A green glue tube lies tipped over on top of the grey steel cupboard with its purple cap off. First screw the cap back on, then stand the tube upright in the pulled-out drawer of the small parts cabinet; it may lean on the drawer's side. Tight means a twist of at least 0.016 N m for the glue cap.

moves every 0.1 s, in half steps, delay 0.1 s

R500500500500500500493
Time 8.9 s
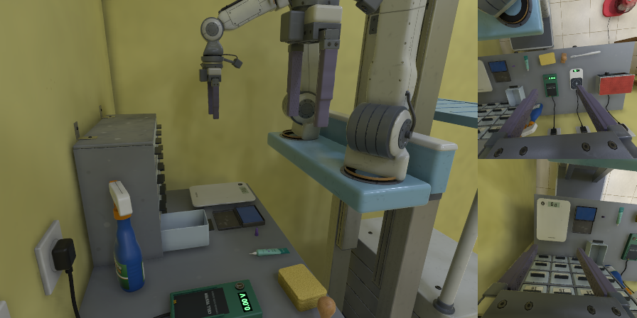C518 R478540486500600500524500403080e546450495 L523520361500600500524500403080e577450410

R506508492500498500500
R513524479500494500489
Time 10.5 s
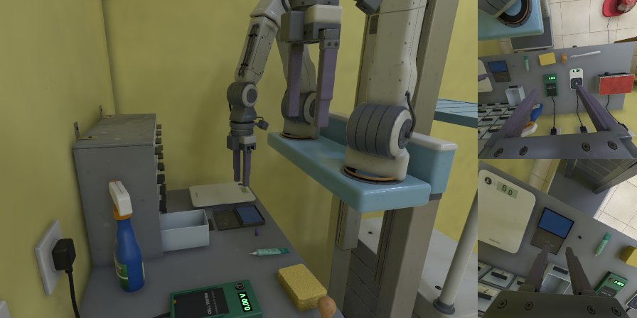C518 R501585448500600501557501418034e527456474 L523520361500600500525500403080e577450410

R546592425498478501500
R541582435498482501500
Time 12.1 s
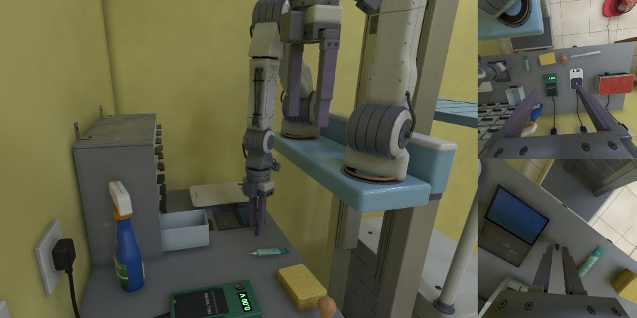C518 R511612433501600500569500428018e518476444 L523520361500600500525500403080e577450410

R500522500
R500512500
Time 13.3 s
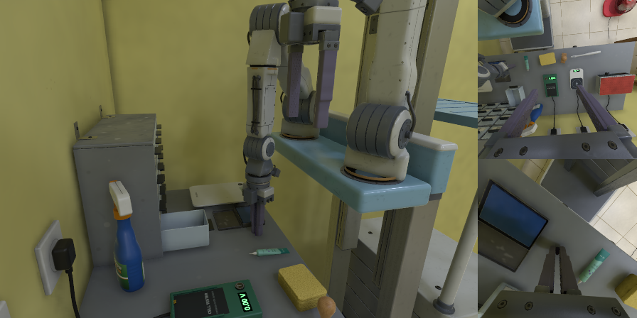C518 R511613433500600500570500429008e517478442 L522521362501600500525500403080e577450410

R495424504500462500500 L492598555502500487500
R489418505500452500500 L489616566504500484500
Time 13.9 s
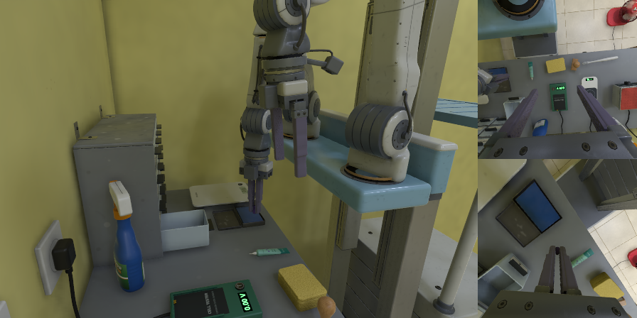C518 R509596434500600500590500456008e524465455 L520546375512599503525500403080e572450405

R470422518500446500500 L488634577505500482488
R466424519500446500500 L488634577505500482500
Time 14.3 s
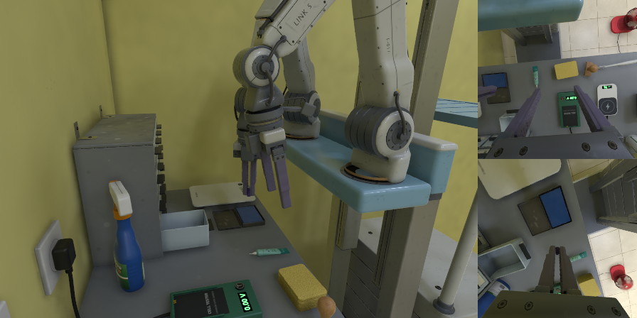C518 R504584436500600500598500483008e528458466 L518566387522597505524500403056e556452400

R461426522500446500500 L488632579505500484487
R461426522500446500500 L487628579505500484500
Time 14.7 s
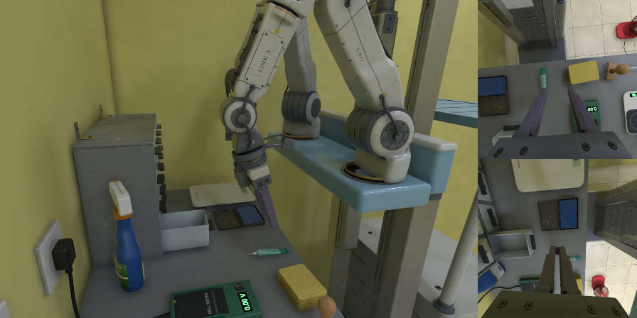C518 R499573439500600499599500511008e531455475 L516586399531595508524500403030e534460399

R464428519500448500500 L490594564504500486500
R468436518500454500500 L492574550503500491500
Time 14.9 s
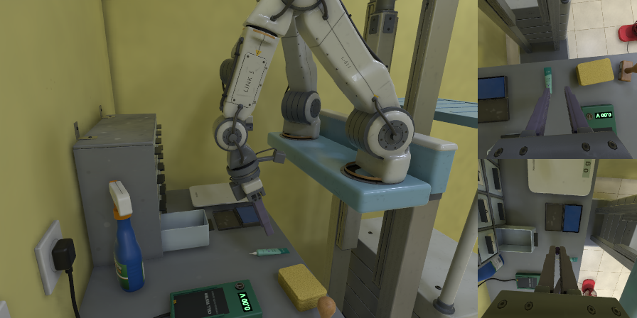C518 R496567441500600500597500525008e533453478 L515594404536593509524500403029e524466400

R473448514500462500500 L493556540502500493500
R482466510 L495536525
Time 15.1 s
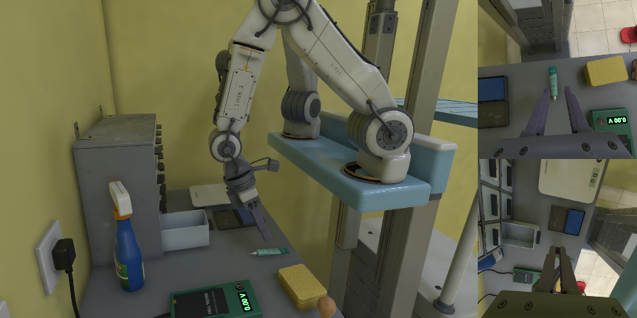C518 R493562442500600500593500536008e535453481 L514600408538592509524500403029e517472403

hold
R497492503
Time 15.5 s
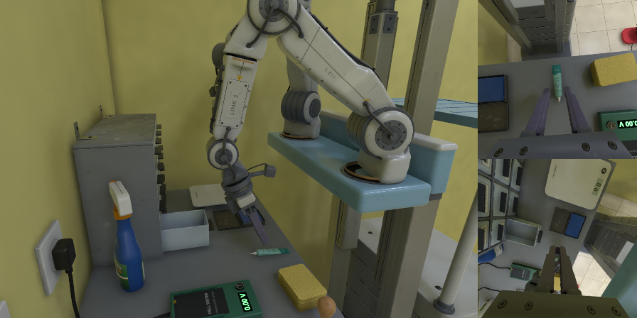C518 R491559443500600500590500543008e536452483 L514604410539591509524500403029e512476405

hold
L502516499
L504532499
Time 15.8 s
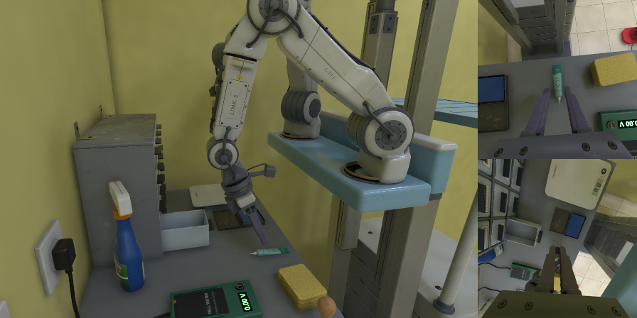C518 R491559443500600500590500543008e536452483 L514604410539591509524500403029e512476405

L504548499502498499500
L502554499
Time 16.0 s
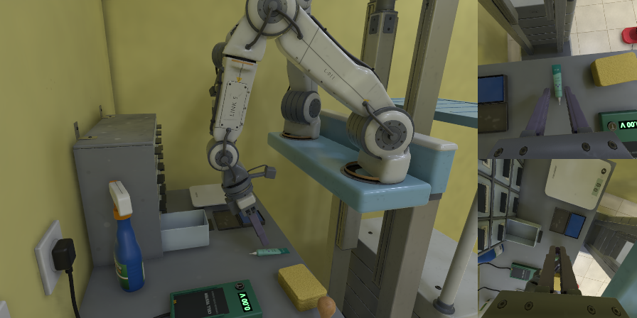C518 R491559443500600500590500543008e536452483 L514605410539591509524500403029e511477405

L499548498
L499538498500500500500
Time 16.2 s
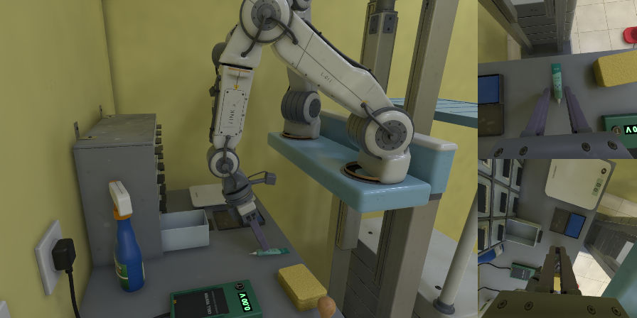C518 R491559443500600500590500543008e536452483 L514610410540591510525500403029e507482404

L500524500
hold
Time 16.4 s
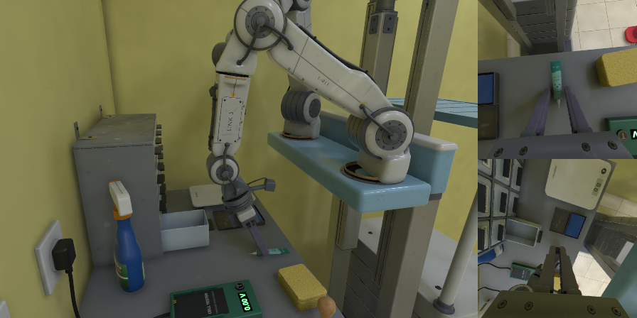C518 R491559443500600500590500543008e536452483 L514613410540591510525500403029e506483404

hold
L500502500500500500497
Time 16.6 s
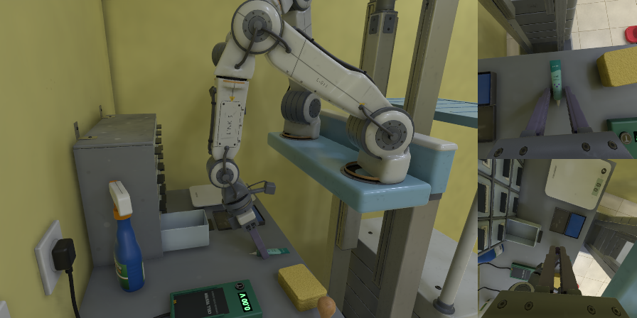C518 R491559443500600500590500543008e536452483 L514614410540591510525500403029e505484404

L500500500500500500496
hold
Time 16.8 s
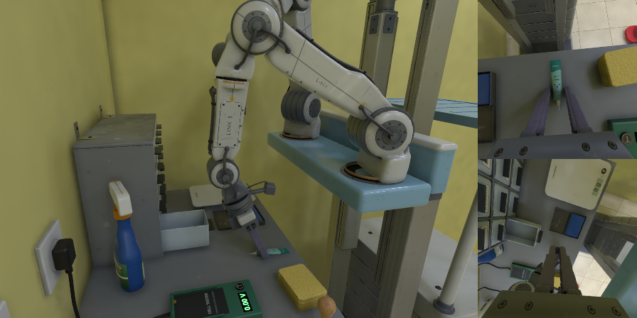C518 R491559443500600500590500543008e536452483 L514614410540591510525500403028e505484404

L500500500500500500497
hold
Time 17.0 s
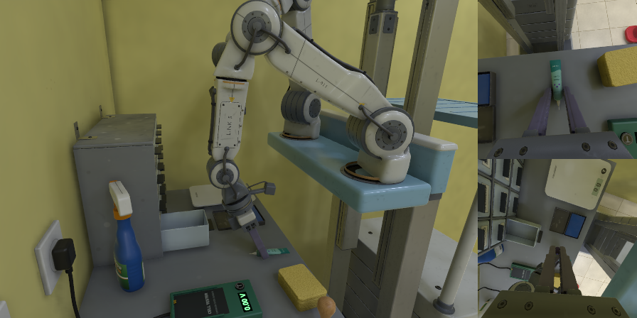C518 R491559443500600500590500543008e536452483 L514614410540591510525500403025e505484404

L500500500500500500497
hold
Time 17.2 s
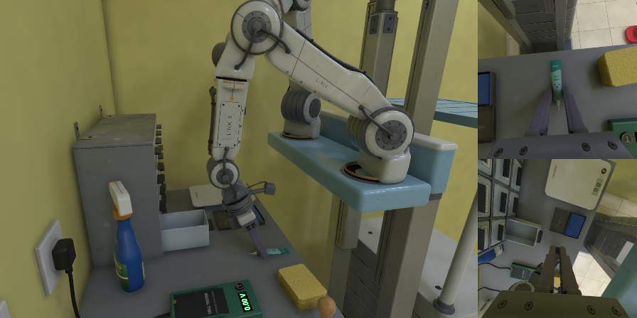C518 R491559443500600500590500543008e536452483 L514614410540591510525500403022e505484404

L500500500500500500497
hold
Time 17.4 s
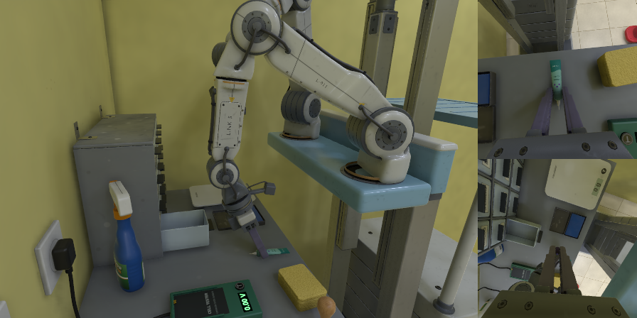C518 R491559443500600500590500543008e536452483 L514614410540591510525500403019e505484404

hold
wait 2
R500500500500488500500 L500482500501502504500
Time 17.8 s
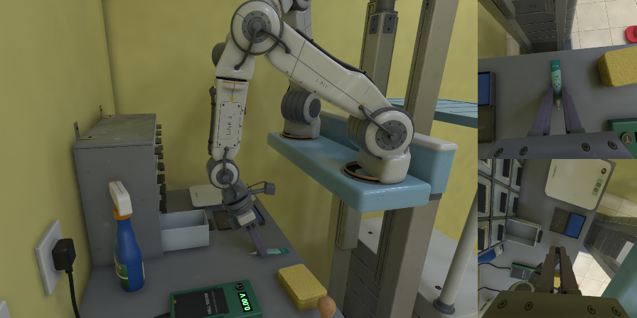C518 R491559443500600500590500543008e536452483 L514614410540591510525500403017e505484404

R500500500500476500500 L498462501504506505500
R500500500500466500500 L498446501512516507500
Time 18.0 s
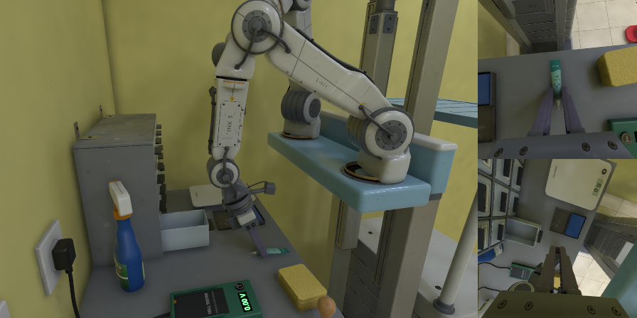C518 R491559443500600500589500545008e536452483 L514613410539591510524501403017e505484404

R500500500500462500500 L496440499523526506500
R500500500501460502500 L494442500528534504500
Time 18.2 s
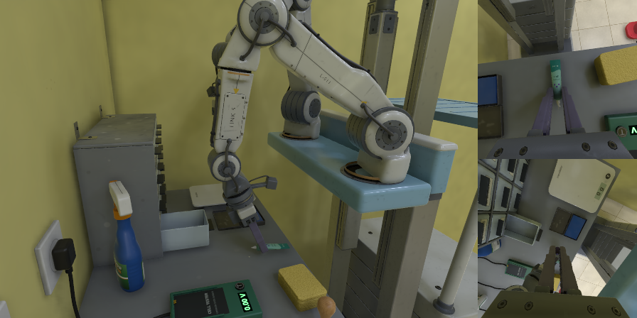C518 R491559443500600500583500555008e536452483 L514608410538592512519505402017e510479403

R500500500501460502500 L492444500533538505500
R500500500500460500500 L490448501535538504500
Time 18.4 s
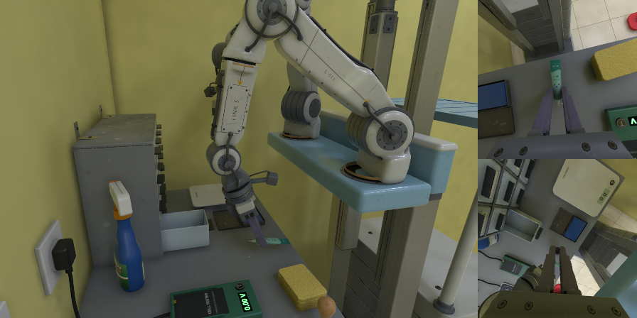C518 R491559443500600500579500562008e536452483 L514605410538591515512511401017e511477402

R500500500500460500500 L487450500537540505500
R500500500500462500500 L485454500537538505500
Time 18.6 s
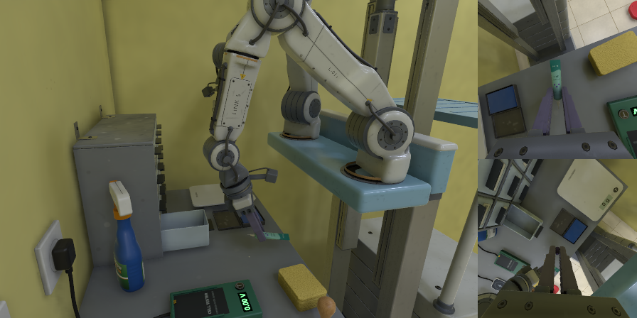C518 R491559443500600500572500570008e536452483 L513601410538590519501520402017e513475401

R500500500500462500500 L483456499536538508500
R500498500500462500500 L483458499536536510500
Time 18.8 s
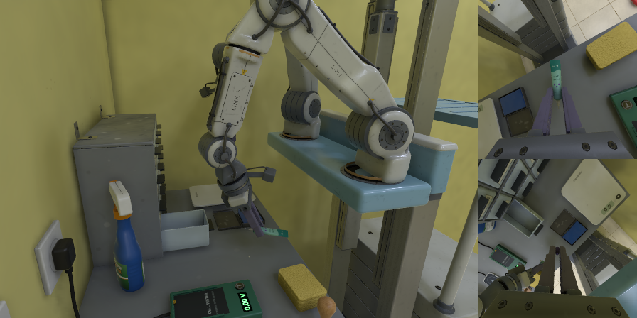C518 R491559443500600500562500578008e536452483 L511597410540588525489532406017e516473398

R500500500500460500500 L480460498537536512500
R500500500500460500500 L480462498540536513500
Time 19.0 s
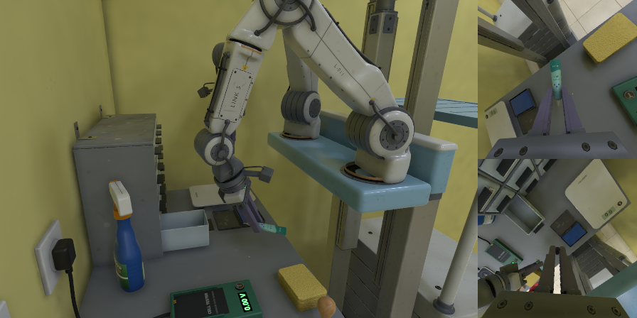C518 R491559443500600500554500584008e536452483 L510593410540587530479540411017e517472396

R500500500500460500500 L477462499538534516500
R500500500500460500500 L476464497538534516500
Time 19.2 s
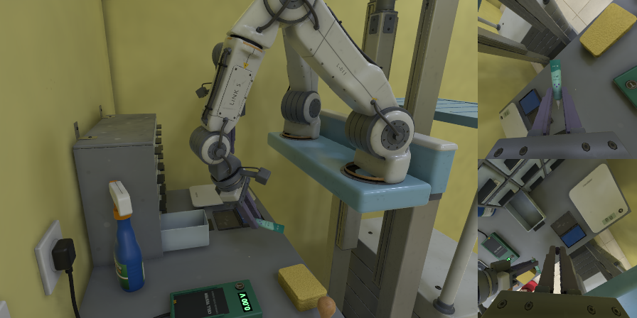C518 R491559443500600500547500588008e536452483 L509591410540585534472546416017e517472395

R500500500500460500500 L474466497539534517500
R500500500500460500500 L474468496539532517500
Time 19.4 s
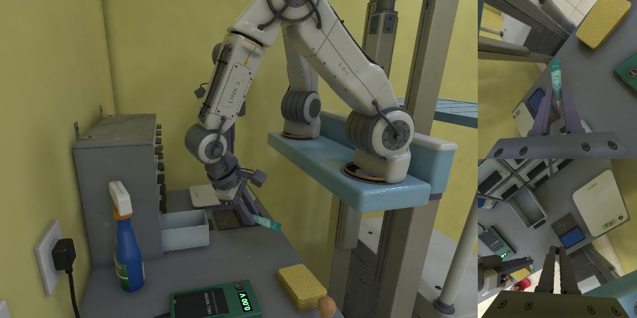C518 R491559443500600500538500593008e536452483 L507588410539584539463553424017e518472394

R500498500500462500500 L474470496537532520500
R500494492500462500500 L474470496537532520500
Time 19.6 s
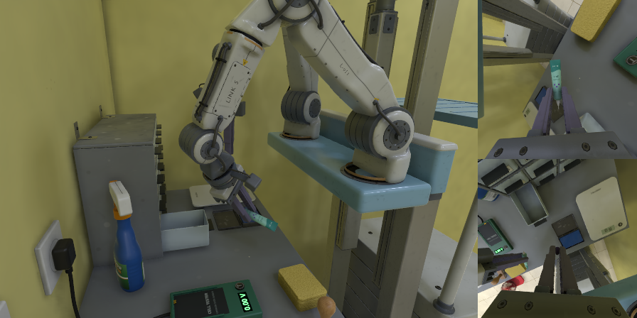C518 R491559443500600500528500596008e536452483 L505586409539581544454558433017e518472392

R497488482500462500500 L474470496536532522500
R495480470500460500500 L474472496537530524500
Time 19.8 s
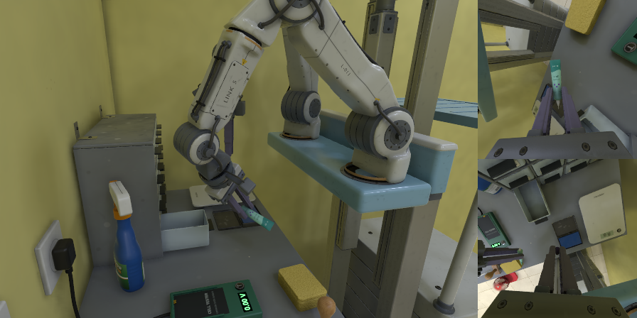C518 R491559443500600500518500598008e536452483 L503584409538579548445562443017e518472390

R493474462500460500500 L474472496537530524500
R492468452500460500500 L474472496537528524500
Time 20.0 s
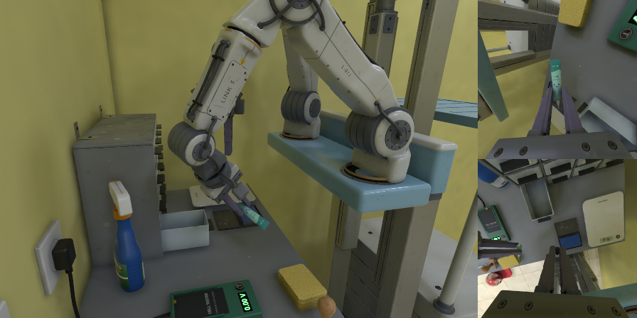C518 R491557441500600500508500600008e536452482 L501582409538576553437563454017e518473388

R489462445500460500500 L474472496537528526500
R489458436500460500500 L474474496537528526500
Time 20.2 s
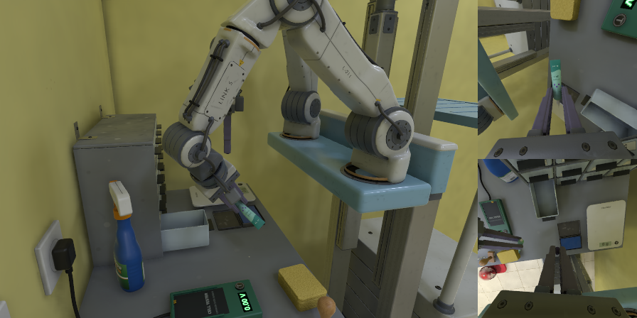C518 R490555437500600500497500600008e535452481 L499580408537573557430562465017e517474387

R490456432500460500500 L474474496536528529500
R489456428500462500500 L475474495536528529500
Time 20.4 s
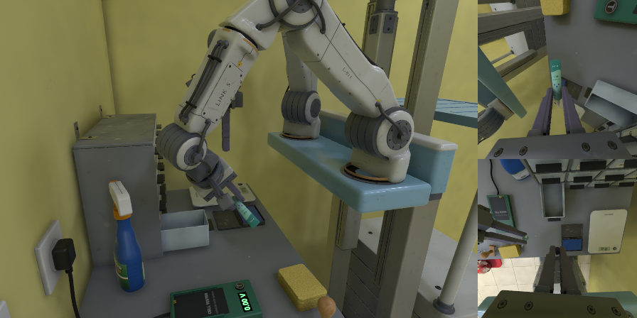C518 R489552432500600500487500599008e534453479 L497578408536570561424560476017e517475385

R489458428499462498500 L475472495535526531500
R487462424499462498500 L475474495535526531500
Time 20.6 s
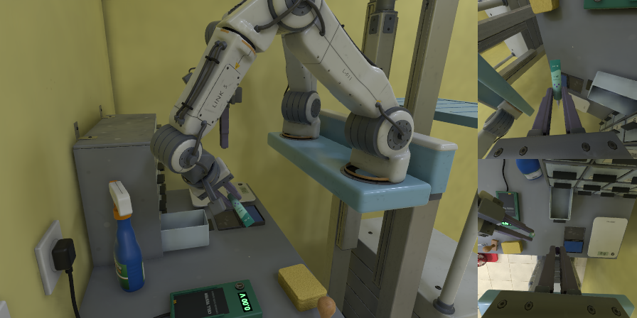C518 R488547426500600500474500597008e533454476 L494575408535566566417554490017e516477383

R487468422499460498500 L475474495535526531500
R487480422500460500500 L475474495535526531500
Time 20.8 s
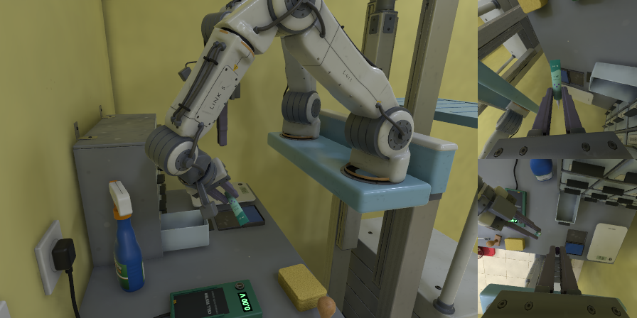C518 R487545420500600500465500594008e531455473 L493573407535563569412548501017e515478382

R487492424500460500500 L475474495533524534500
R488508433498460501500 L477474494533524534500
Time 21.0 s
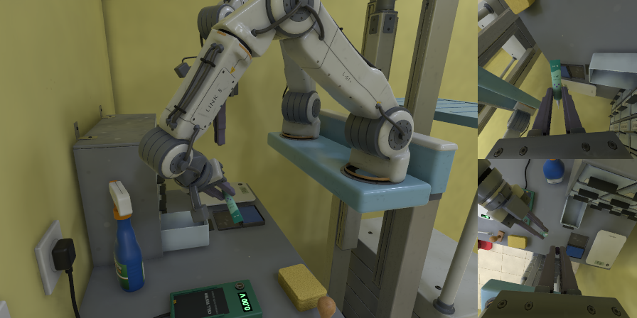C518 R486544416500600501457500590008e530456471 L491572407534560572410542508017e515478381

R488518441498460501500 L478474496533524534500
R492528454498462501500 L476474497534522536500
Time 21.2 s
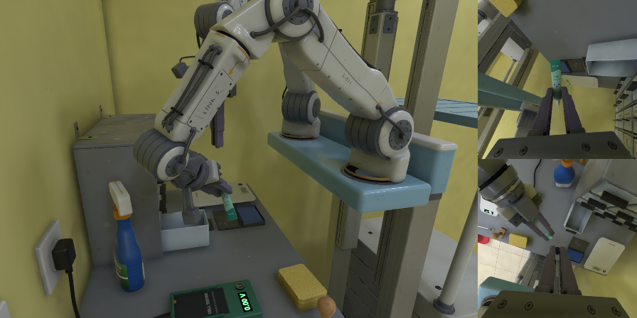C518 R485544409500600500446500584008e527459465 L489569406534556575407530519017e514480379

R494534466500464500500 L477476494532522536500
R497534478500472500500 L477476494532522536500
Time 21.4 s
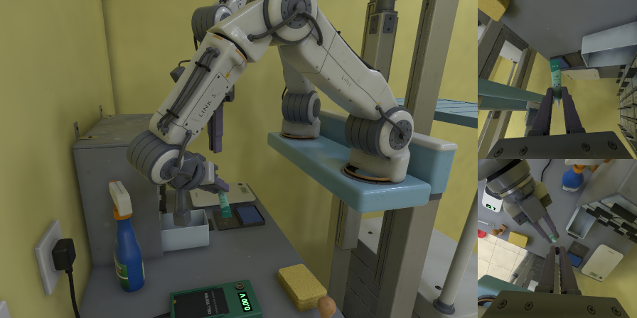C518 R485546407500600500440500580008e526460464 L488568406533554578406522525017e513481379

R498532488 L480478496529520533500
R499526496 L484484496522514525500
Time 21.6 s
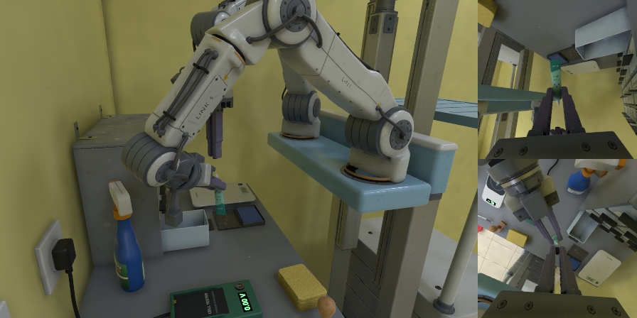C518 R485549405500600500433500574008e525461461 L486566406533550580406508533017e512483377

R500522500 L491490499513508515500
hold
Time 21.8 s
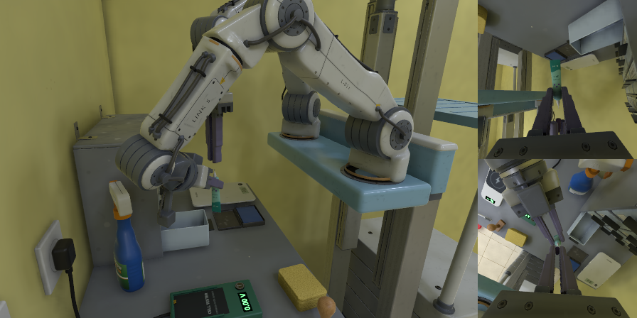C518 R485551405500600500432500573008e525462461 L485565405533548582407502536017e512484377

hold
hold
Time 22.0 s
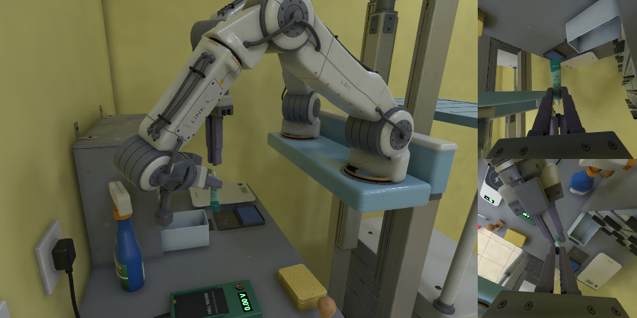C518 R485552405500600500432500573008e525462460 L484565405533547582407500537017e512484376

hold
R498504501
R496506499
R496508501
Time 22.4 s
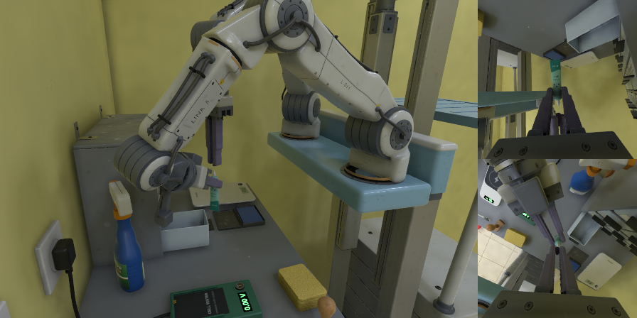C518 R485552405500600500432500573008e525462460 L484565405533547582407500537017e512484376

R498508501
R498508501
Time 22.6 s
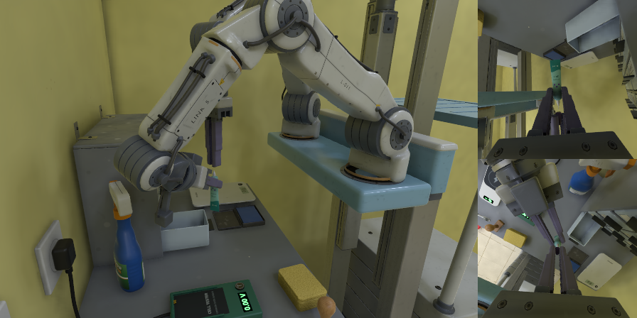C518 R484553405500600500432500573008e524462460 L484565405533547582407500537017e512484376

R500508500
R500508500
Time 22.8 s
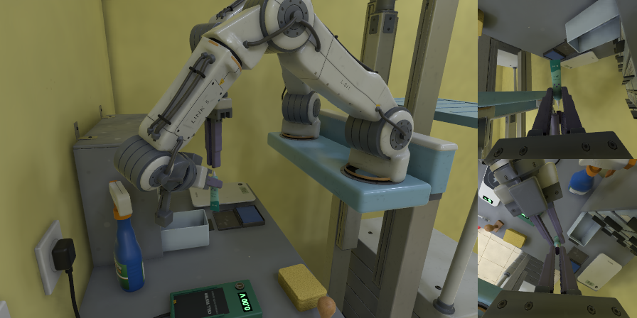C518 R484554405500600500432500573008e524462460 L484565405533547582407500537017e512484376

hold
R500504500
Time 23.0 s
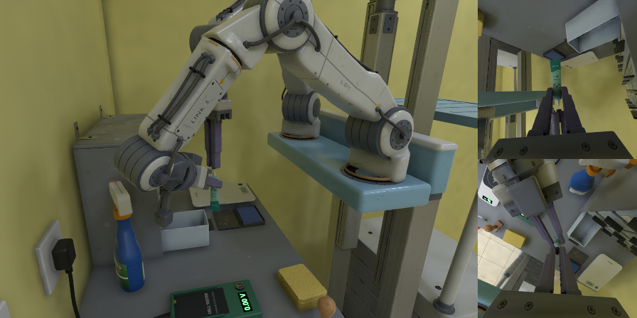C518 R484554405500600500432500573008e524463460 L484565405533547582407500537017e512484376

hold
R500502500
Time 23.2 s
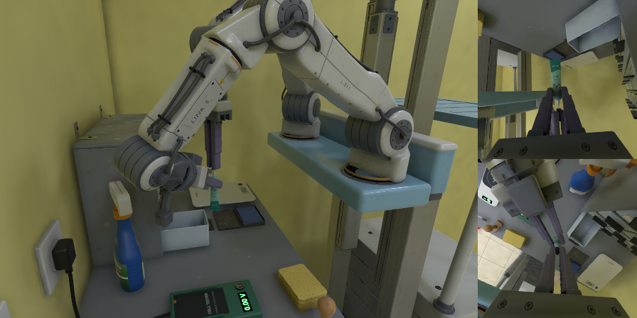C518 R484555405500600500432500573008e524463459 L484565405533547582407500537017e512484376

hold
hold
R502506501
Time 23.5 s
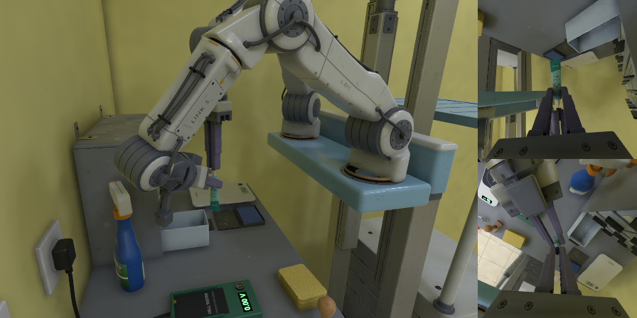C518 R484555405500600500432500573008e524463459 L484565405533547582407500537017e512484376

R502510501
R502516501
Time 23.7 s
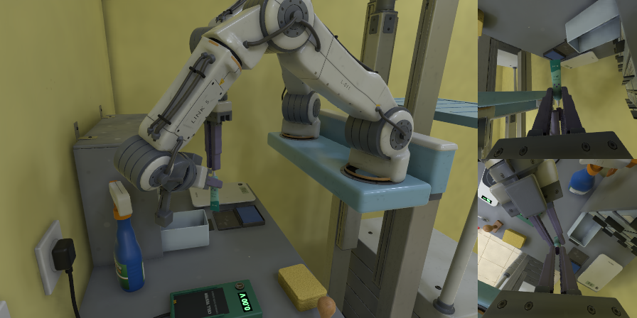C518 R484555405500600500432500573008e524463459 L484565405533547582407500537017e512484376

R500518500
R500516500
